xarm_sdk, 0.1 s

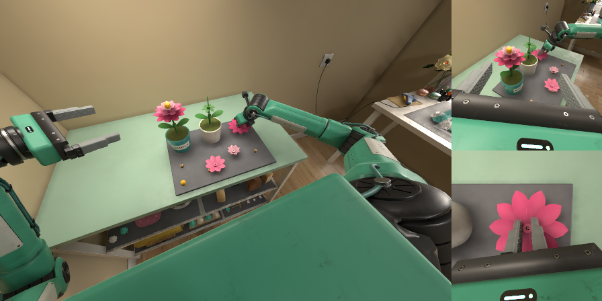R 647 -340 850, 50 8 -86, 14 -99 -1, 15. L 499 139 1149, 45 -84 -29, -89 -43 -14, 110. Camera 124 -31 1398, 56 -25 -79, -40 -92 0
right.set_servo_cartesian([647.4, -340.2, 850.4, -179.6, -30.3, 7.9])
right.set_gripper_position(114)
left.set_servo_cartesian([499.2, 138.5, 1149.2, -155.0, -71.3, -88.0])
left.set_gripper_position(850)

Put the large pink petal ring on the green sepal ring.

right.set_servo_cartesian([647.5, -340.3, 865.2, -179.6, -30.3, 7.9])
right.set_gripper_position(80)
left.set_servo_cartesian([498.9, 138.6, 1149.3, -154.8, -71.3, -88.2])
